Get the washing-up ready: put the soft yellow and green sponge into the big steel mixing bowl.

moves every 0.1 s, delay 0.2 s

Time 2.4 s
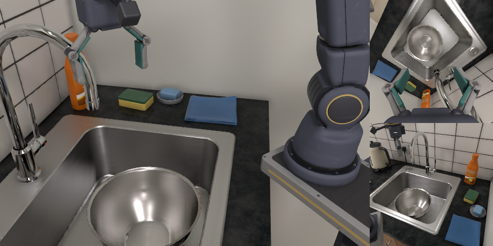C533 R473561381500600500416500445096e546489376

hold
R509504505500499500500
R523510511500496500500
R531516521500494500500
R531520530500493500500
R524522537500493500500
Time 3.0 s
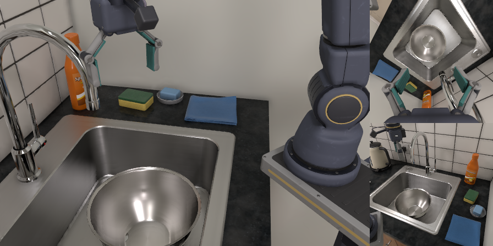C533 R481565386500600500419500441096e553488375

R515521542500493500500
R507521545500493499500
R500521547501493499500
R494519547501493500500
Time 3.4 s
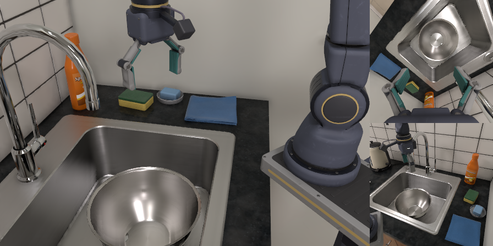C533 R489575404500600499426499432096e552488378

R490518547501493500500
R487517547501493500500
R485517547501493500500
R484517546501493501500
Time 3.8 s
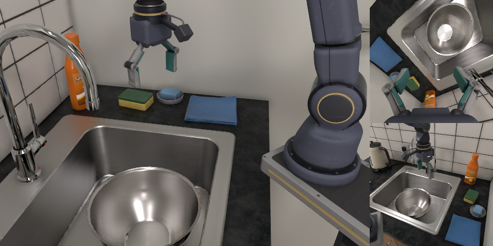C533 R485583425500600499434500425096e540492387

R484517546501493501500
R484517546501493500500
R483517546500493500500
R483517547500493501500
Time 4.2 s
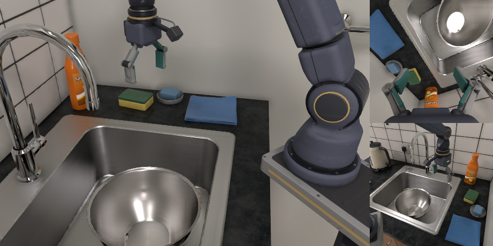C533 R479590445501600500443500418096e528501400

R483517547501494501500
R483517546501494501500
R484518546501493501500
R484521544501493500500
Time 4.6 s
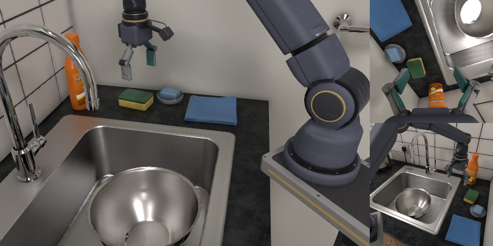C533 R472598466500600499451499413096e520515415

R484526541501493500500
R488530531501494501500
R492532520501496501500
R495523510
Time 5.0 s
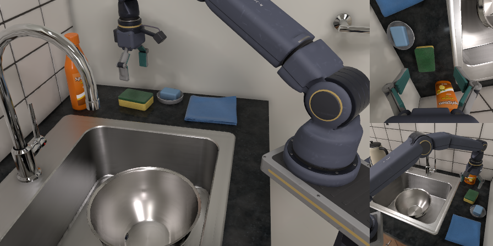C533 R466611484501600500462500408096e514537428

R497510504
hold
hold
hold
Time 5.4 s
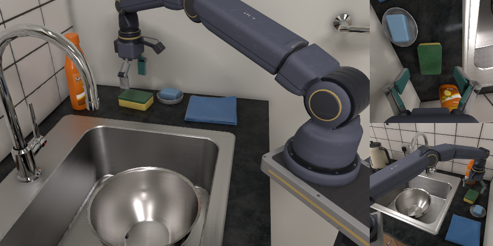C533 R465615486500600500462500407096e513544430

R500500500
R500504500
R500518500
R500532501500500500460
R501533501500500500460
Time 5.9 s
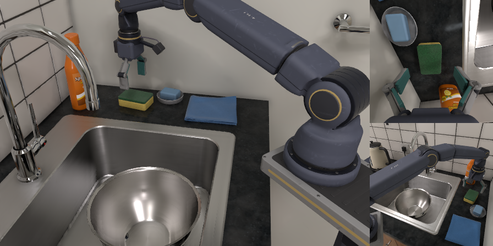C533 R465617486500600500462500407096e513545431

R501525501500500500460
R500513500
R500504500500500500460
R500500500500500500461
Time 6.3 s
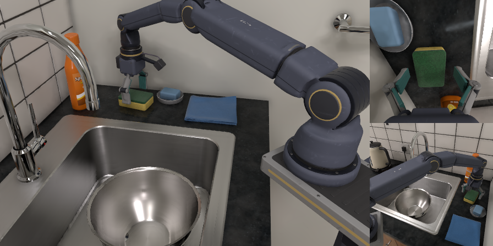C533 R466629486500600500462500407087e512551432

hold
hold
hold
hold
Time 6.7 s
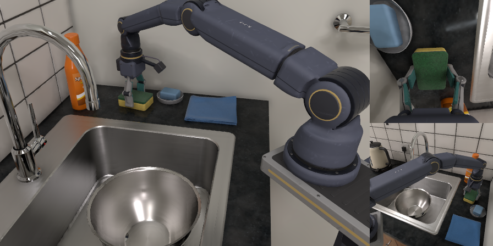C533 R466629486500600500462500407059e512551432

hold
R500500499
R500489498
R500477495
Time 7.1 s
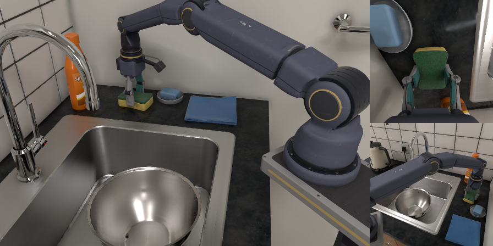C533 R466629486500600500462500407051e512550432

R502469485
R504470475
R505479469
R505489469
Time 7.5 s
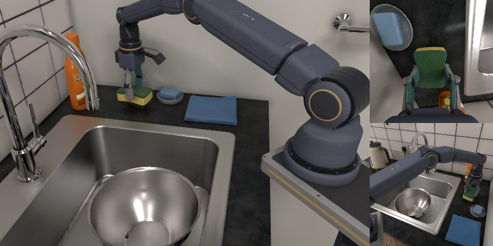C533 R466617480500600500462500407051e514536427

R504496481
R501499494
hold
hold
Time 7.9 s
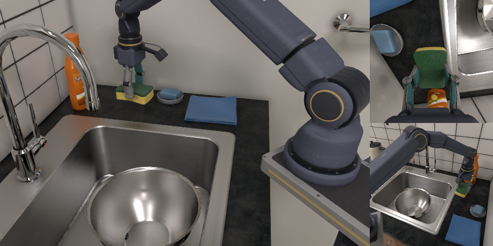C533 R468614471500600500462501407051e515527422

R504502482499500500500e500488489
R507503464
R508503456499500501500
R509504453498500501500
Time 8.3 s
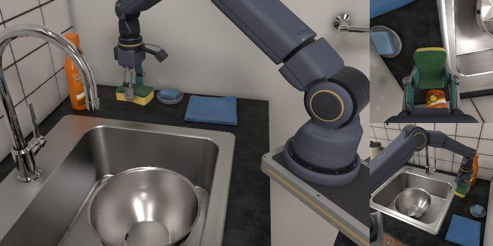C533 R469615466500600499462500407051e515522417

R510504450
R510503450498500500500
R509503450498500500500
R509503450498500500500
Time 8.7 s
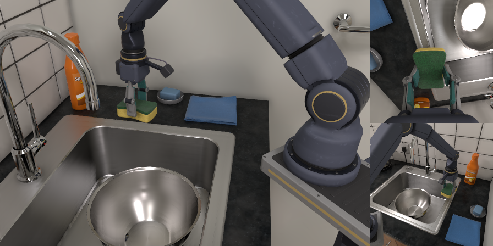C533 R473617445499600498462498407051e518511408

R509504451498500500500
R509506452498500500500
R508513453497499500500
R507522457
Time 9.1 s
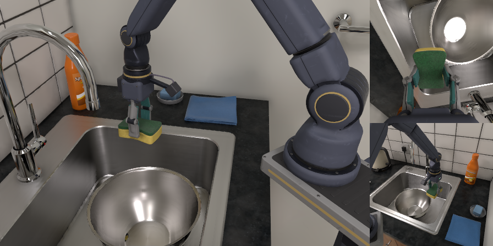C533 R477618423498600496462495408051e520505398

R505532464498500500500
R503539470
R502543476498500501500
R501545481
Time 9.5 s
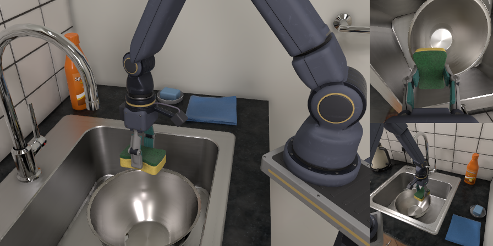C533 R479630405498600493463493408051e514510396

R501546483
R500547485
R500546487
R500543489
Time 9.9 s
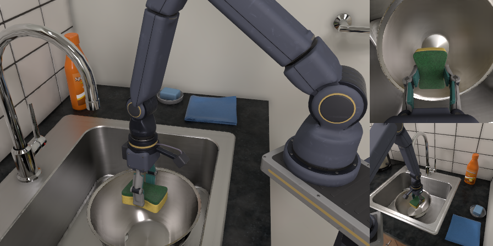C533 R480651397498600492463491408051e501525398

R499535491
R500524494
R500512497
R500504500
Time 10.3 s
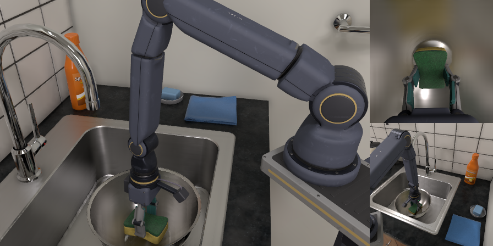C533 R480668392498600491463491408051e494539399

hold
hold
R500500500499500500529
hold
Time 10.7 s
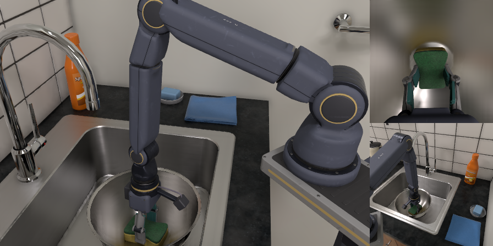C533 R480670392497600492463491408051e494540399

R500500500500500500500
hold
hold
hold
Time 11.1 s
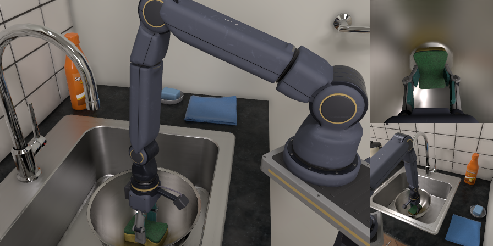C533 R480670392497600491463491408055e494539399

hold
hold
R500497500500500500517
R501481500
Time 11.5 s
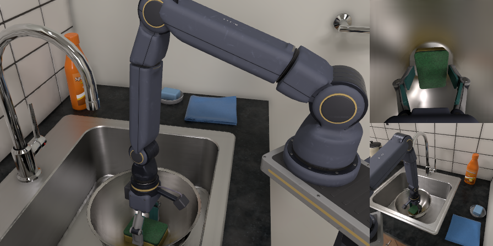C533 R480670392497600491463491408080e494540399

R502463501
R502453502
R502449502
R502447502
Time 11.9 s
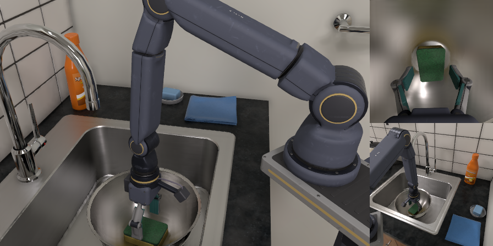C533 R480659392497600491463491408082e500527397

R503447502
R503451501
R502457501
R501474501
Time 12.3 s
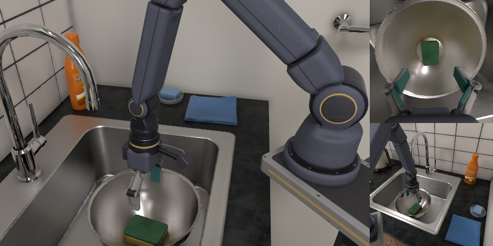C533 R481635393497600491463491408096e514508391

hold
hold
hold
hold
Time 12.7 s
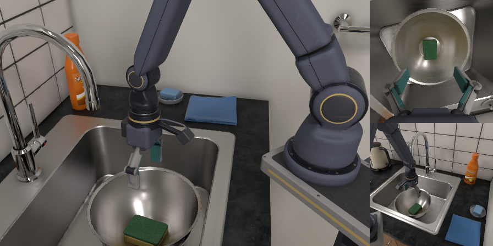C533 R482626393497600491463491408096e518504390

hold
hold
hold
hold
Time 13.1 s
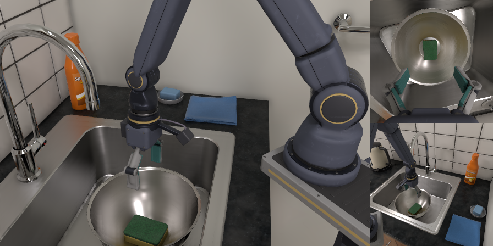C533 R482626393497600491463491408096e518504390

hold
hold
hold
hold
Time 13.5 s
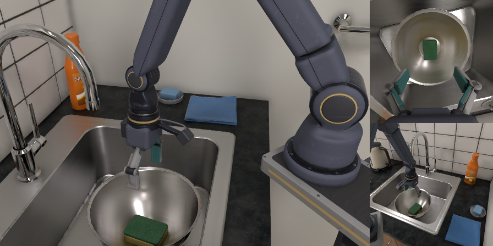C533 R482626393497600491463491408096e518504390

done
